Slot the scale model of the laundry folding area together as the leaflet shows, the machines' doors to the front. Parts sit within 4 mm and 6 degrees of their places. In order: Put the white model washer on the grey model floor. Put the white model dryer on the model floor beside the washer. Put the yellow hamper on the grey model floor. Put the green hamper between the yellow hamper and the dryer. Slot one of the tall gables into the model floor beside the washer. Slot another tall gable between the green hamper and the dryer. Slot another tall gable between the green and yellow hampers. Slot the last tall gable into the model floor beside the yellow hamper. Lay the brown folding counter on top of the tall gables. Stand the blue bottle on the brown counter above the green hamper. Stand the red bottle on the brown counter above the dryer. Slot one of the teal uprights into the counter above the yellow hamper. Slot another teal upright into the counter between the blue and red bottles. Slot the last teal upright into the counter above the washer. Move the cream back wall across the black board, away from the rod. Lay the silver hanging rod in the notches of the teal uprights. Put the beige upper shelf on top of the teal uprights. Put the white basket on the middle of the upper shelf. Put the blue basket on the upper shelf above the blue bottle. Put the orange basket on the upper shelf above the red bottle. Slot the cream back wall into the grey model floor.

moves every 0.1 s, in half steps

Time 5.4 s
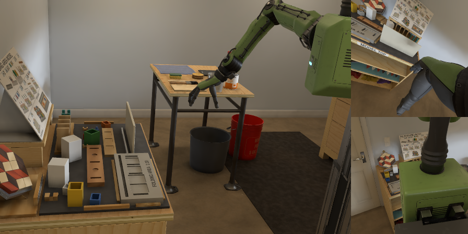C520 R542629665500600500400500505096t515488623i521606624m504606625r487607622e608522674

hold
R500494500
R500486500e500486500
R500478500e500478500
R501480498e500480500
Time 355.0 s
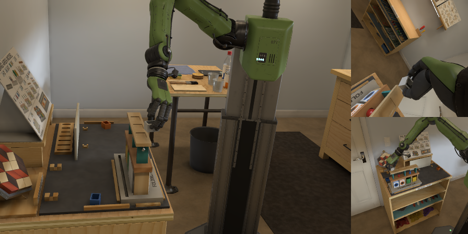C520 R492603525469594484547500411026t516526624i522567625m503567625r490540567e494507605

hold
hold
hold
hold
hold
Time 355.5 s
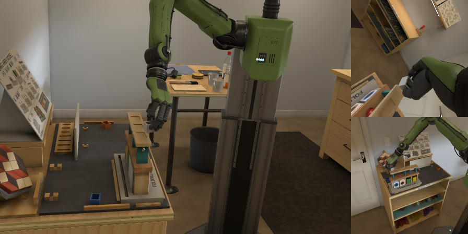C520 R491603525469594484546500411026t516526624i522567625m503567625r490540567e494507605

R500500500500498500500 B500500500
R497492507503490500500
R493486515504480498500
R488480521506470499500
R486480524504464498500
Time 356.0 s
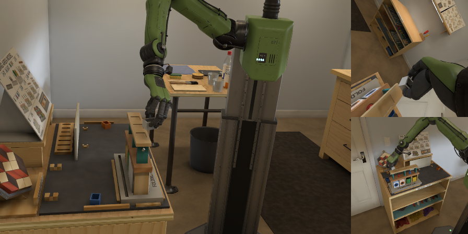C520 R490601527472594483557502418026t516526624i522567625m503567625r490540567e491507609

R483480525504462498500
R484480526503462497500
R486480527501462498500
R486480527500462497500
R485480529500462497500
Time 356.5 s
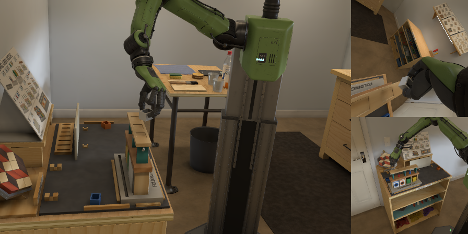C520 R486596534481595476582501442026t516526624i522567625m503567625r490540567e485510617

R486480530498462496500
R486482530498462496500
R485482532497462497500
R487482533495462496500
R488480534495462496500
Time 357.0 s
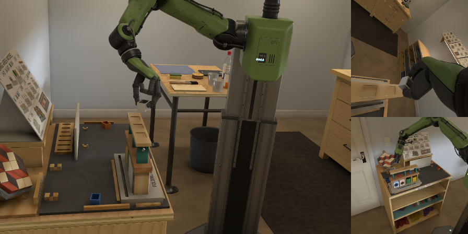C520 R483592540492595469595498470026t516526624i522567625m503567625r490540567e482514621

R487480536495462496500
R485482534494462495500
R486482537494464495500
R486482537494464495500
R486484537494464495500
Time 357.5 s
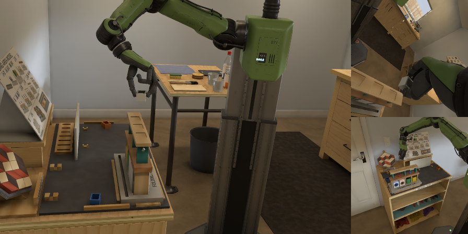C520 R480587549508593463600493503026t516526624i522567625m503567625r490540567e480516622

R490490535494464495500
R493502528495474496500
R495512516497484497500
R498512506
hold
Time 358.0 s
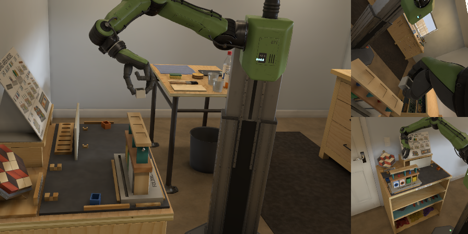C520 R478587556520590462596490526026t516526624i522567625m503567625r490540567e479519621

hold
hold
R500504500
R500516500e500516500
R500532500e500532500
R500546500e500544500
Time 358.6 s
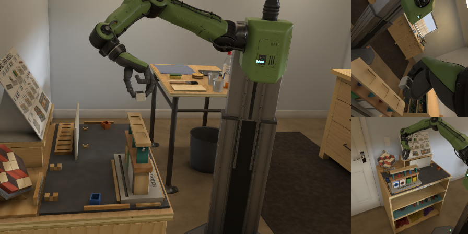C520 R478590556520590462596490526026t516526624i522567625m503567625r490540567e479522621

R501554498e498548499
R501554498e498548499
R500552500e500548500
R500546500e500546500
R500546500e500546500
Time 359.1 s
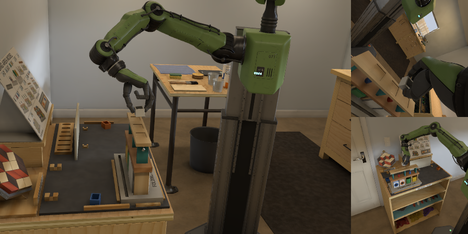C520 R478603556519590462596490526026t516526624i522567625m503567625r490540567e479534621

R501544498e501546498
R501538498e501544498
R501522498e503530500
hold
hold
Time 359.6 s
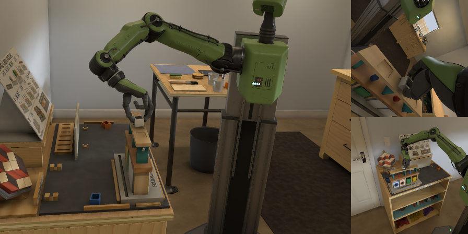C520 R478611556520590462596490526026t516526624i522567625m503567625r490540567e480543621

hold
R500502500
hold
hold
R499500502502500501500
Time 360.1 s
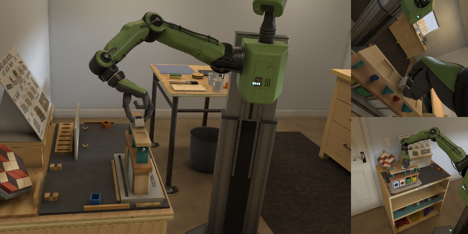C520 R478611556520590462596490526026t516526624i522567625m503567625r490540567e480543621

R499502502
R500504500502502501500
R502506501
R502506501
R499506502
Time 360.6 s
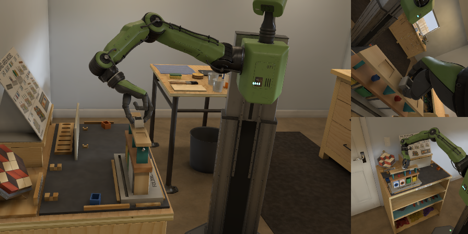C520 R478612556519591463596490525026t516526624i522567625m503567625r490540567e480543620

hold
R497500503
R496500505
R497502503502500501500e503502497
R500504500507500503500
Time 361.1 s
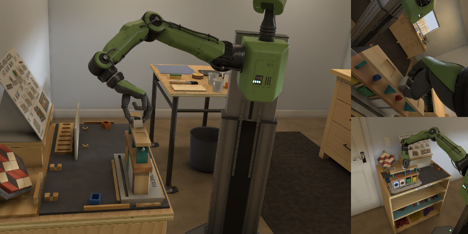C520 R477613557519591463596490525026t516526624i522567625m503567625r490540567e479543620

R503506497510500503500
R503500493509500505500
R505502497507500503500
R503502500
hold
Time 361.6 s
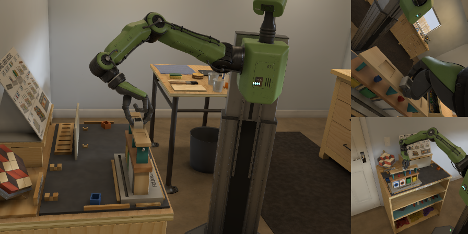C520 R477614556516594470596491525026t516526624i522567625m503567625r490540567e481543617

hold
Rt500500501i499500500m501500500
Rt500499500i500499500m500499500
Rt500499500i500501500m500501500
Rt500498500i500503500m499503500
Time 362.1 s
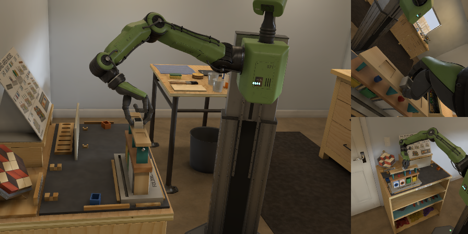C520 R477614556516594470596491525029t516524624i522568626m504568625r490540567e481543617

Rt500497500i500505500m499504500
Rt500495500i500507500m500506500
Ri501505500m502505500
Rt499497500i502503500
Rm502502500
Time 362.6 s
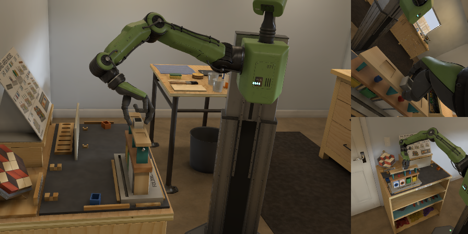C520 R477614556516594470596491525040t516519624i522575626m504575625r490540567e481543617

hold
Rm501500500
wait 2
R501474498
R501452498500500497500
R503450500
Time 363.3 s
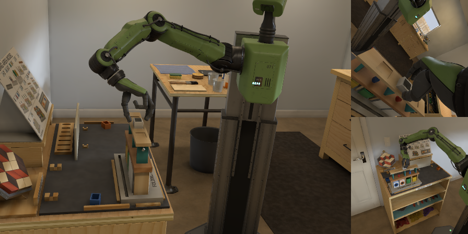C520 R477609556517594470596491525042t515518624i524576626m506575625r490540567e482541617

R502468501
R500484500
hold
R502498501500498500500
hold
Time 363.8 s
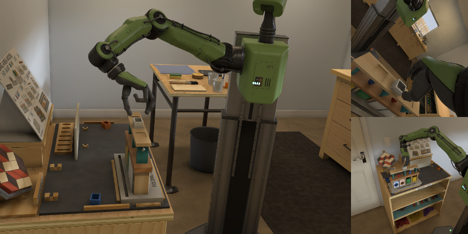C520 R478605556518594470596490525042t515518624i524576626m506575625r490540567e482540618

R502500501500500500500
B501500500
B507500500
B519500499
B534500498
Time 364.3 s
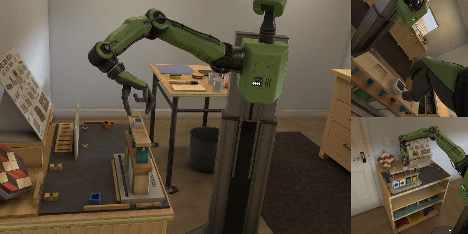C520 R477604554518593469596490525042t515518624i524576626m506575625r490540567e482540615

B546500498
B556500498
B562500497
R500500500 B565500497
B564500497
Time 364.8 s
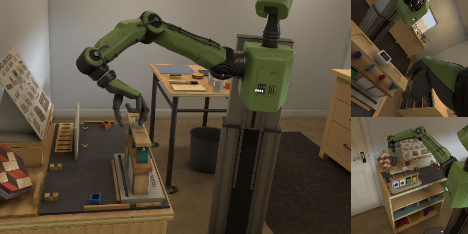C520 R474605526518594470596490524042t515518624i524576626m506575625r490540567e479540588

B560500497
B552500497
B542500497
B528500498
B514500499
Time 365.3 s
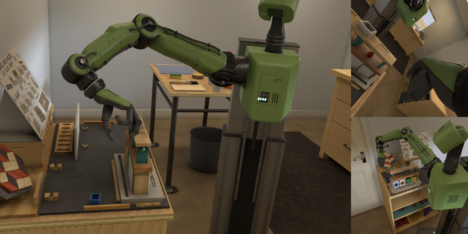C520 R471605502517594470597490523042t515518624i524576626m506575625r490540567e476540564

hold
hold
hold
hold
hold
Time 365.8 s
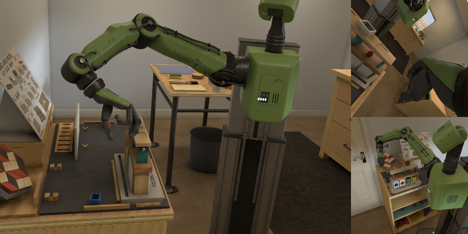C520 R471605502517594469597490523042t515518624i524576626m506575625r490540567e476540564

hold
hold
R487520507500504500500t500498500i500501500m500502500
R471546510499506502500
R456568516499510502500i500501500
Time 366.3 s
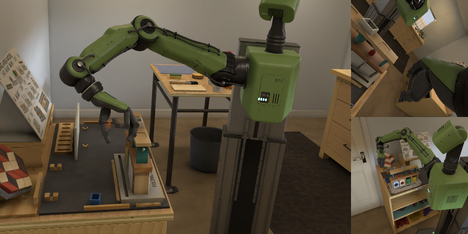C520 R468609503516594469597490521044t515517624i524576626m506577625r490540567e475543564

R450574521499510504500
R449576528498512506500
R451576532499512507500
R454578532498512509500
R458576530498510512500
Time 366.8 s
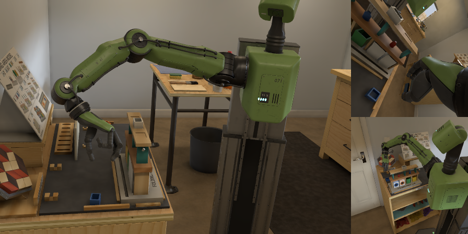C520 R455629510509594466599495512045t515517624i524577626m506577625r490540567e471553566

R472560521500506510500
R487538510501504508500
R497518503
hold
hold
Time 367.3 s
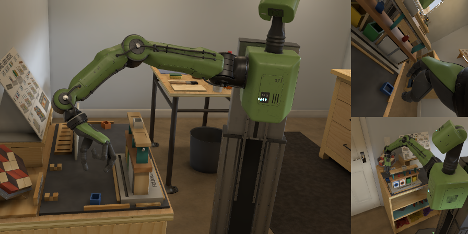C520 R451638513503594466600500508045t515517624i524577626m506577625r490540567e470557567

hold
R500504500
R500516500e500516500
R501532498e500534500
R500548500e500546500
R498556499e500548500
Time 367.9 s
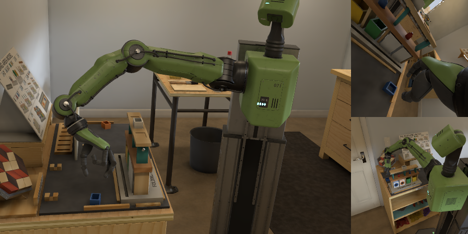C520 R451644513502594466600500508045t515517624i524577626m506577625r490540567e470563567

R500554500e500548500
R501548498e500548500
R501542498e500546500
R498532499e500542500
R498516499
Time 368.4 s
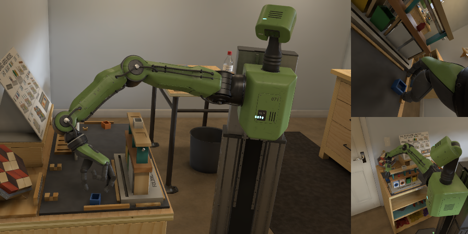C520 R451655513502594466600500508045t515517624i524577626m506577625r490540567e470575567

hold
hold
hold
hold
hold
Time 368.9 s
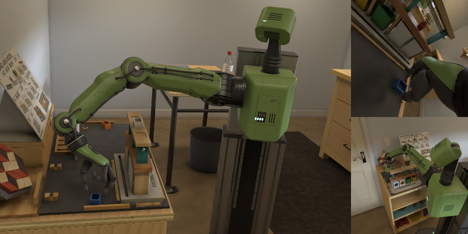C520 R451656513502594466600500508045t515517624i524577626m506577625r490540567e470576567

R500510500e500512500
R502526501e500528500
R500538500e500540500
R500538500e500540500
R500526500e500528500
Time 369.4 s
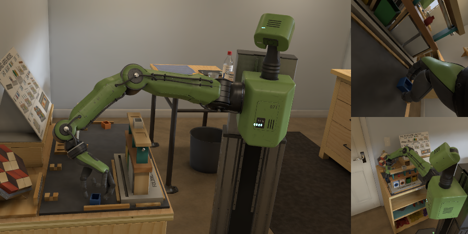C520 R451662513503594466600500508045t515517624i524577626m506577625r490540567e470582567

Re500512500
hold
hold
R500500500
hold
Rt501510500i497490500m498490500
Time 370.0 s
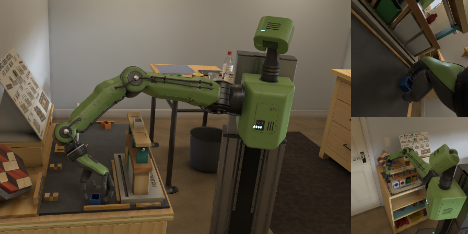C520 R451664513503594466600500508045t515517624i524577626m506577625r490540567e470583567

hold
hold
hold
Rt500502500
Rt500503500i501498499m500498499
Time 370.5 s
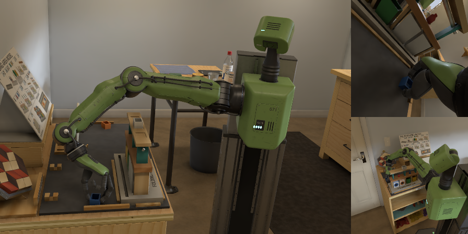C520 R451664513502594466600500508028t516525625i521568626m504568626r490540567e470583567

Rt500504500
Rt500505499i501497498m500497499
Rt500506499i500497499
Rt500507498i499497499
hold
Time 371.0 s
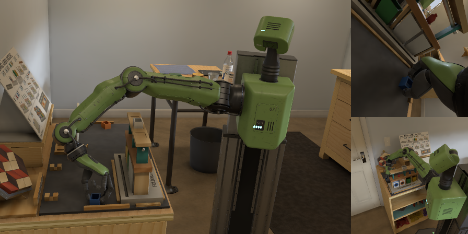C520 R451664513502594466600500508027t516526625i522567625m504567625r490540567e470583567

hold
hold
hold
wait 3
R501498498
R501492498
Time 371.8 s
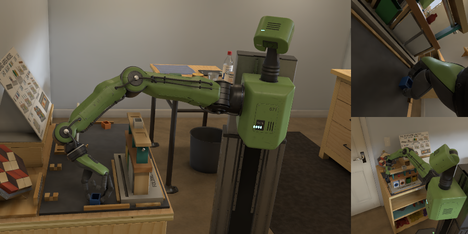C520 R451664513503594466600500508026t516526624i521568625m504567625r490540567e470583567

R500482500e500484500
R502470501e500470500
R502460501e500458500
R503452503e500456500
R502444501e500452500
